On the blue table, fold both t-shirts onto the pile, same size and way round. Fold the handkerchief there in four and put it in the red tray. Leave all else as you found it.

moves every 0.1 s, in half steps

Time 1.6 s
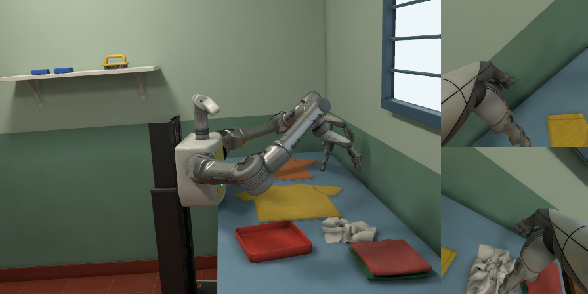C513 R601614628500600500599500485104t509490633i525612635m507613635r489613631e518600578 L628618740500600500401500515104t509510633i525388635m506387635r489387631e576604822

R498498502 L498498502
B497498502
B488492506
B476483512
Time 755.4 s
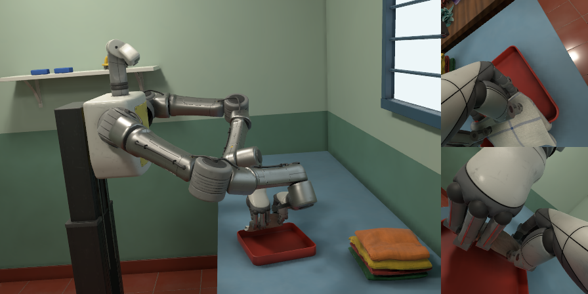C513 R542653611491592538482461590002t518544633i524562635m506562634r489558631e486585528 L520653606497593536475464590001t518455633i524438635m506438634r488441631e511562692

Rt500506498 Lt500494498
R498498500t500506498 L498498500t500494498
R498500498t500506498 L498500498t500494498
R500500496t500506498 L500502496t500494498
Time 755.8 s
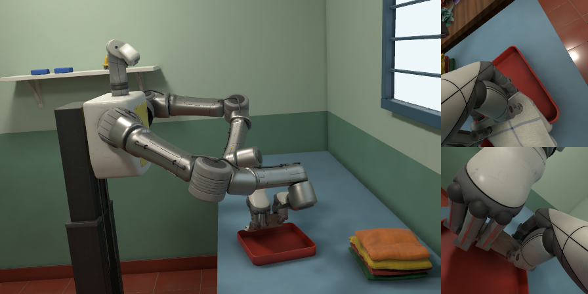C513 R542653610491592538482461590002t518544633i524562635m506562634r489558631e485585528 L520653605497593536475464590001t518455633i524438635m506438634r488441631e511562692

R500502494502500500500t500506498 L500502494502500500500t500494498
R500502492t500506498 L500502492t500494498
R501504490502500500500t500506498 L500502492t500494498
R503504490t500506498 L500504492502500500500t500494498
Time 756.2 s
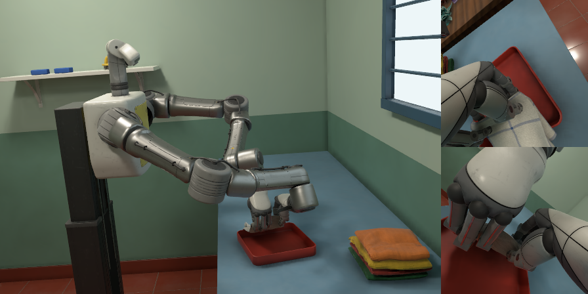C513 R543654608491591540482459590002t518544633i524562635m506562634r489558631e485586528 L521654603497593537475463590001t518455633i524438635m506438634r488441631e511563689

R502504492t500506498 L500504492t500494498
R500502492502500500500t500506498 L502504492t500494498
R500502492t500506498 L502502494500500500500t500494498
R500504492t500506498 L500502494502500500500t500494498
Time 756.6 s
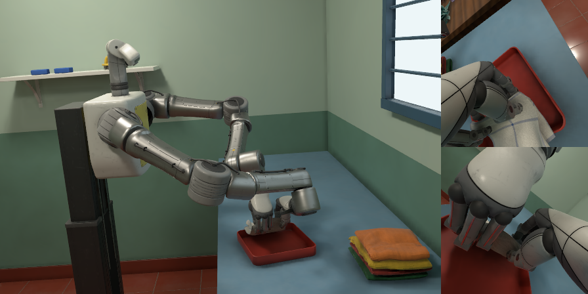C513 R544655606491591541482458589002t518544633i524562635m506562634r489558631e485588528 L522655601497592538475462589001t518455633i524438635m506438634r488441631e510564686

R500504492t500506498 L500504492t500494498
R500504492502500500500t500506498 L500504492t500494498
R500504492t500506498 L500504492502500500500t500494498
R500504494t500506498 L500504492t500494498
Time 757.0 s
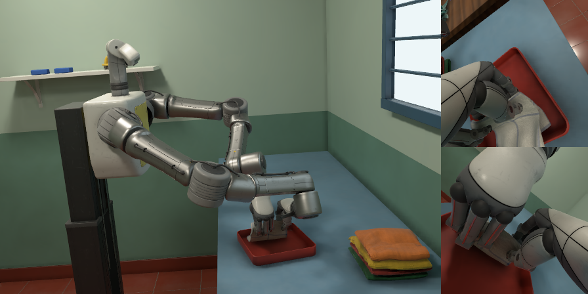C513 R544657604490590542482457589002t518544633i524562635m506562634r489558631e484589528 L522657600496592540475461589001t518455633i524438635m506438634r488441631e510565683

R500502494502500500500t500506498 L500504492t500494498
R500504492t500506498 L500504492500500500500t500494498
R500504492t500506498 L500504492502500500500t500494498
R500504492502500500500t500506498 L500504492t500494498
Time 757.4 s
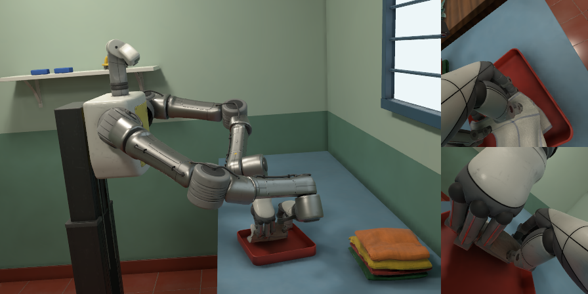C513 R545658602490590543482456588002t518544633i524562635m506562634r489558631e484590529 L523658597496591541476459588001t518455633i524438635m506438634r488441631e509566680

R500504492t500506498 L500504492t500494498
R500506492t500506498 L500504494502500500500t500494498
R500504492500500500500t500506498 L500504494t500494498
R500504492t500506498 L500504492t500494498
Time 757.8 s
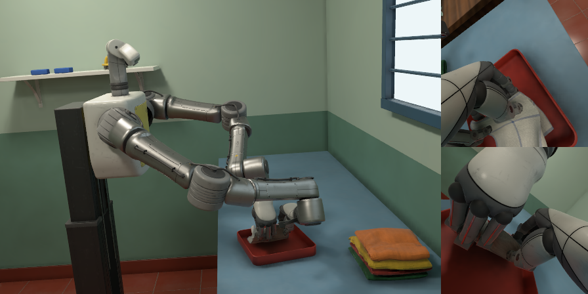C513 R545659600490589544482455588002t518544633i524562635m506562634r489558631e484591529 L524659595496591542476458588001t518455633i524438635m506438634r488441631e508567677

R500504492t500506498 L500506492t500494498
R500504494502500500500t500506498 L500506492t500494498
R500504494t500506498 L500504494502500500500t500494498
R500504494t500506498 L500504494t500494498
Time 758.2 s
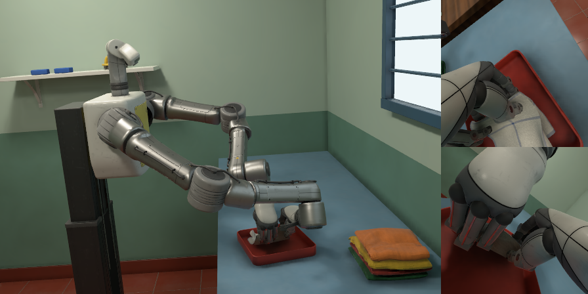C513 R546661598490589545483454587002t518544633i524562635m506562634r489558631e484593530 L524661593495590543476457587001t518455633i524438635m506438634r488441631e507569674

R500504492t500506498 L500504492t500494498
R500504492500500500500t500506498 L500504492t500494498
R500504492t500506498 L500504492t500494498
R500504494t500506498 L498504494t500494498
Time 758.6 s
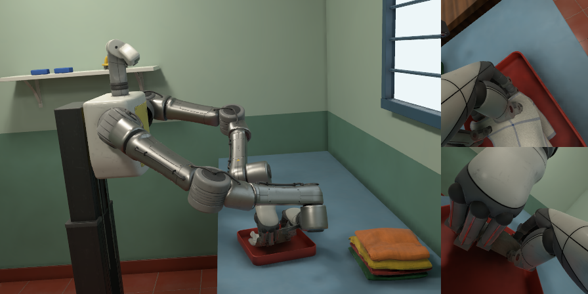C513 R547662596490589545483454587002t518544633i524562635m506562634r489558631e484593531 L525662591495590543476457587001t518455633i524438635m506438634r488441631e506570672

R498502496500500500500t500506498e509500511 L498504496t500494498
R498500496t500506498e509500511 L500502498t500494498
Rt500506498e507502510 Lt500494498
R498498502t500506498 Lt500494498
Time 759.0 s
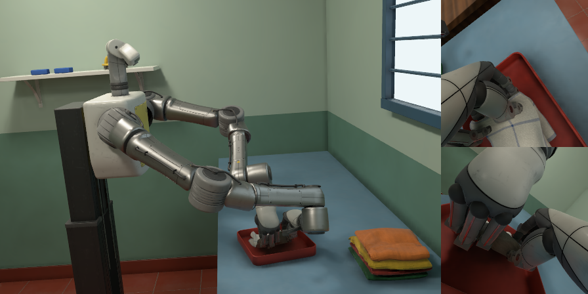C513 R547663595490588545483453587002t518544633i524562635m506562634r489558631e485593531 L525663590495590543476457587001t518455633i524438635m506438634r488441631e505571671

Rt500506498 L498498502502500500500t500494498
Rt500506498 Lt500494498
Rt500506498 Lt500494498
Rt500506498 Lt500494498
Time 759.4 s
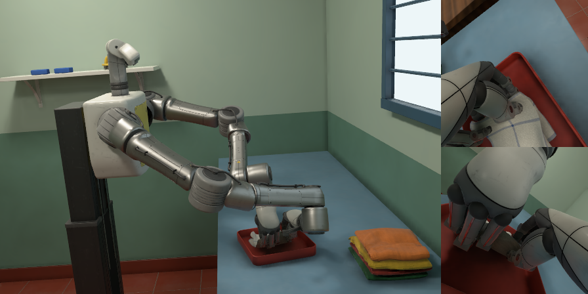C513 R547663595490589545483453587002t518544633i524562635m506562634r489558631e485593531 L525663590495590544476456587001t518455633i524438635m506438634r488441631e505571670

R498498502t500506498 Lt500494498
R498500500t500506498 L498498500t500494498
R498502498502500500500t500506498 L498500498t500494498
R500502496t500506498 L498502496t500494498
R500504494t500506498 L500504494498500498500t500494498
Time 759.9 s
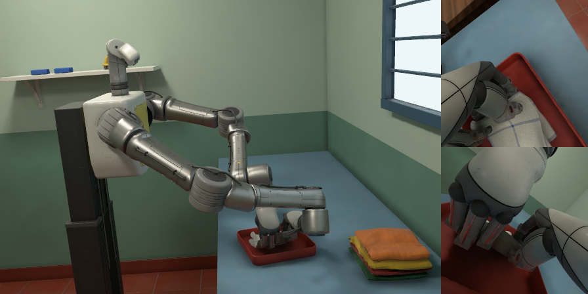C513 R547664594489588546483453586002t518544633i524562635m506562634r489558631e485594532 L525664590495590544476456587001t518455633i524438635m506438634r488441631e504572669

R500504494t500506498 L500504494t500494498
R500502494t500506498 L500502494t500494498e492524494
R500500494498500500500t500506498 L500502494t500494498e490528493
R500500492t500506498 L500502492498500500500t500494498e490522491
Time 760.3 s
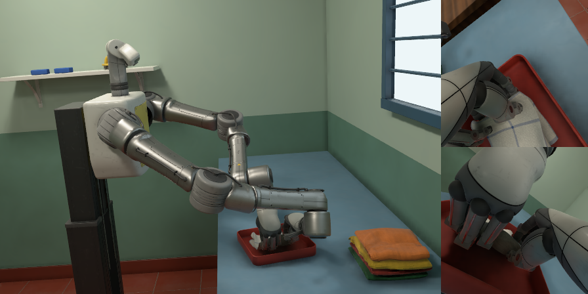C513 R548665593489588546483453587002t518544633i524562635m506562634r489558631e485595533 L526665588496590543476457587001t518455633i524438635m506438634r488441631e503575668

R500500492496500498500t500506498 L500500492t500494498
R500500492t500506498 L500500492496500498500t500494498
R500498492t500506498 L500500492t500494498
R500498492498502500500t500506498 L500500494t500494498
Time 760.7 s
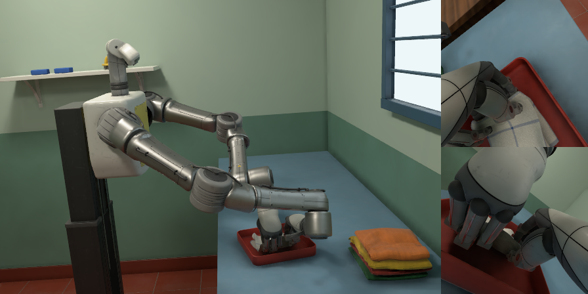C513 R549665591490589545483454587002t518544633i524562635m506562634r489558631e485594533 L527665585497591542475459588001t518455633i524438635m506438634r488441631e502576667

R500498494496500500500t500506498 L500498494498500500500t500494498
R500498496t500506498 L500498496t500494498
R500498498t500506498 L498498498498500500500t500494498
Rt500506498 L498498500t500494498
